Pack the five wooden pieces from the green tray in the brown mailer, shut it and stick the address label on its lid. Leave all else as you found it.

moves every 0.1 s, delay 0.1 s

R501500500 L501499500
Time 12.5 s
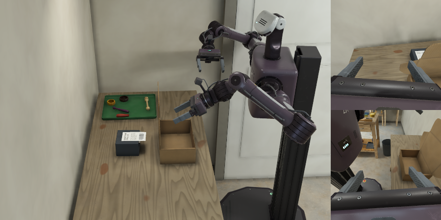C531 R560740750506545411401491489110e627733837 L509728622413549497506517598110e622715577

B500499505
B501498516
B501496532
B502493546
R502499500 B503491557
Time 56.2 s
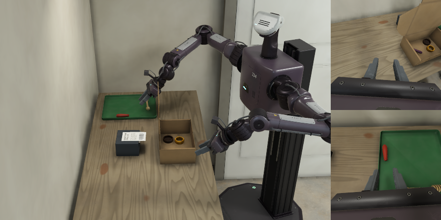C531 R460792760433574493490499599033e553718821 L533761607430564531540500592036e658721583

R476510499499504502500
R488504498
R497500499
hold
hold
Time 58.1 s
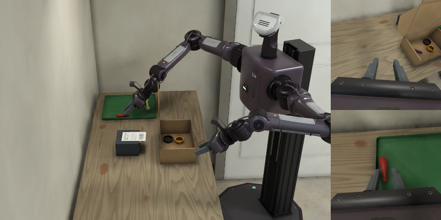C531 R443807758431572495492500600028e540721809 L533761607430564531540500592036e658721583

R497506501
R500502500
hold
R501499500500500500472
hold
hold
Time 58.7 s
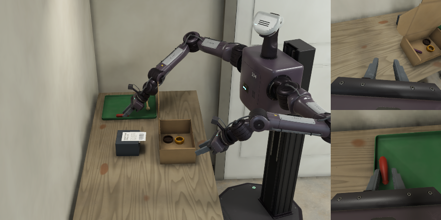C531 R442809758431572495492500600028e539722808 L533761607430564531540500592036e658721583

hold
R501499501
hold
hold
hold
R506485501
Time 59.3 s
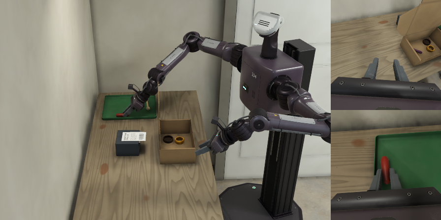C531 R442809758431572495492500600018e539722808 L533761607430564531540500592036e658721583

R514471501
R527468501
R538473501500501501500e521494521
R546482501500502501500e523498521
R552491500e523502520
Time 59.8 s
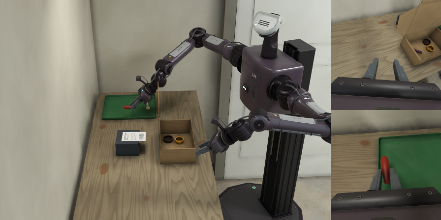C531 R455795758430571495493500600018e548719817 L533760607430564531540500592036e658721583

R554493498500500499500
R553491496500498499500
R551486493500494498500
R550481490501490497500
R545477487502486497500
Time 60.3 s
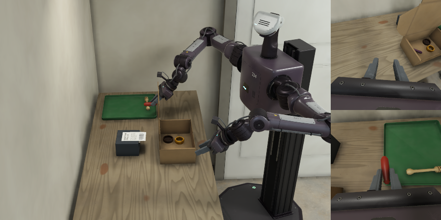C531 R487788754432573490485500599018e566723829 L533760607430564531540500592036e658721583

R540474485502483496500
R534473485502482495500
R530473485502482496500
R527475483502481496500
R527476480502481495500
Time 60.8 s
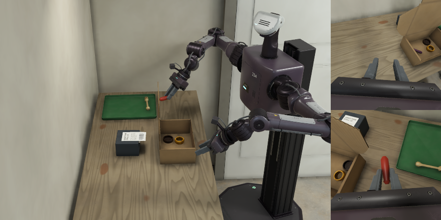C531 R505774745444578472453498588018e573725832 L533761607430564531540500592036e658721583

R526479472502482495500
R524483464502483496500
R517493455501487497500e463472479
R509503450500491498500e457467469
R501511449
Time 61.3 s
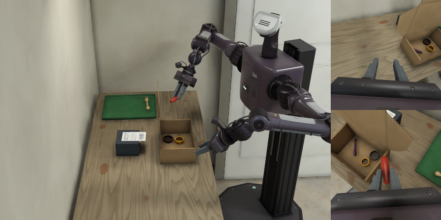C531 R514768724458582461431500573018e557713823 L533761607430564531540500592036e657721583

R496518451
R494521452499501500500
R493521452499502501500
R493520453499502501500
R494519456499502500500e474498446
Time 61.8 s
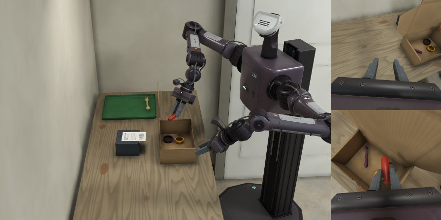C531 R510779697458582461432500573018e534704796 L533761607430564531540500592036e658721583

R495515464e482500455
R496511475499501501500e489502469
R498505488e495502485
Re498502495
hold
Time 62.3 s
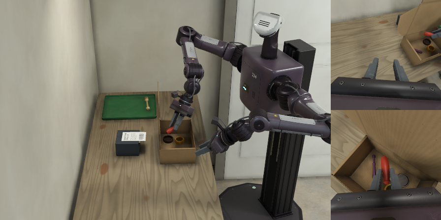C531 R508784684457582461433500574018e529704782 L533761607430564531540500592036e658721583

hold
hold
hold
R500499502
hold
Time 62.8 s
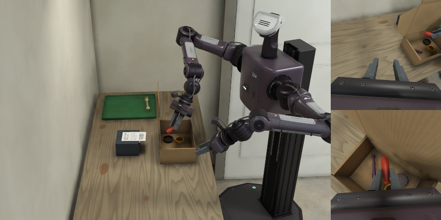C531 R508784684457582461433500574018e528704782 L533761607430564531540500592036e658721583

hold
hold
hold
R497512501500500500505
R494526501
R493535501
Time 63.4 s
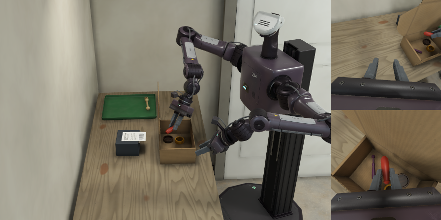C531 R507786685457582462433500574018e528706782 L533761607430564531540500592036e658721583

R492537500500500500500
R495534500
R497528501
R499521501e498509495
R500516502500500500511
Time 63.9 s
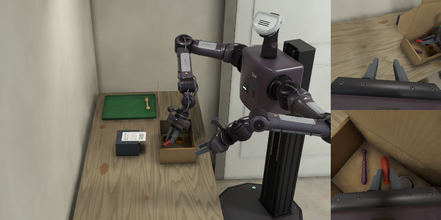C531 R503806684457582462433500574018e525717779 L533761607430564531540500592036e658721583

R501508501
hold
hold
hold
R501484502
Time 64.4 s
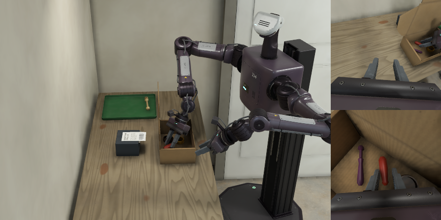C531 R504809684457582462433500574029e525717778 L533761607430564531540500592036e658721583

R502468502
R504457501
R505453504500500500522
R506458517500498500500e511480524
R509468531499495500500e518486542
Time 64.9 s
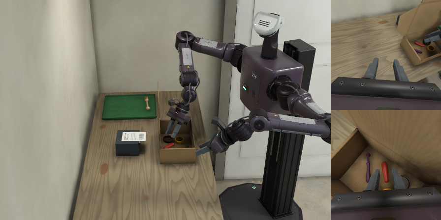C531 R505790686457582461433500574029e529707786 L533761607430564531540500592036e658721583

R511480543499493500500
R511490549499493500500
R508495550499492500500
R504497550499491500500
R498499550499492501500
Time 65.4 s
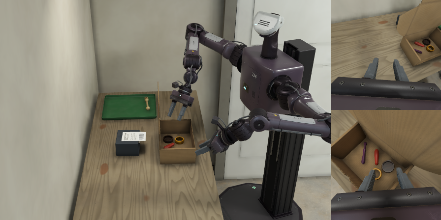C531 R510782710463581454423501564051e550714818 L533760607430564531540500592036e658721583

R493502550499492501500
R487505548499492500500
R481507547499492500500
R479508546499492501500
R479508545499492501500
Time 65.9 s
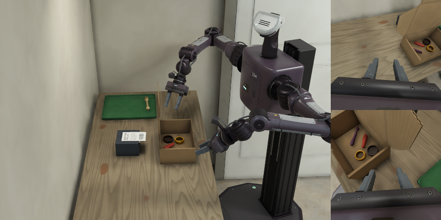C531 R504784737470579447414501551051e574726832 L533760607430564531540500592036e658721583

R479507545499492501500
R479507545499492501500
R479508546500492500500
R479508545500492500500
R479508544499492501500
